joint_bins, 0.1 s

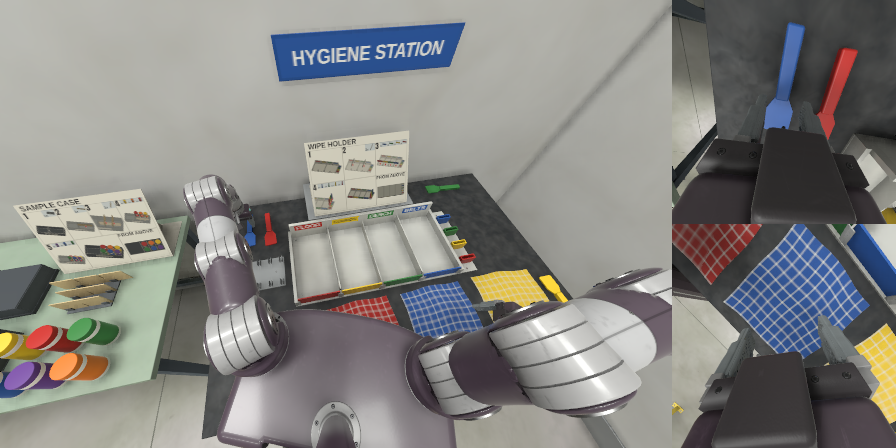R joints 64 15 65 79 22 44 -161, 229 -395 134, 9 42 -90, 98 -21 0, 92. L joints 34 85 -17 71 3 34 -15, 516 493 61, 11 4 -99, 37 -93 0, 48. Torso joints 830. Base. Camera 14 12 870, 57 9 -82, 16 -99 0

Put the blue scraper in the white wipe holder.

128 128 128 128 128 128 128 248 128 136 128 117 128 131 129 129 128 128 128 128
